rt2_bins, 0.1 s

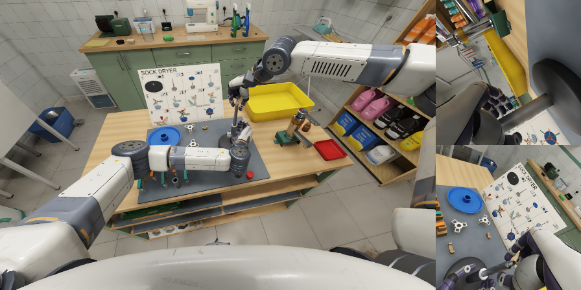R 594 -93 255, 0 -1 -100, 71 70 0, 10, tips 15 29 124, 15 65 125, 7 44 74, -10 40 66, -22 39 59. L 589 -94 120, 86 41 -28, -41 91 7, 40, tips 15 -19 124, 21 -75 126, 4 -75 125, -13 -75 122, -28 -76 110. Camera 126 -3 597, 63 -2 -78, -4 -100 0

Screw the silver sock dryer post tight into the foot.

0 128 128 128 128 127 161 229 128 128 128 128 128 128 128 128 128 128 128 128 128 128 128 128 128 128 128 128 128 147 128 128 128 128 128 128 128 128 128 128 128 128 128 128 128
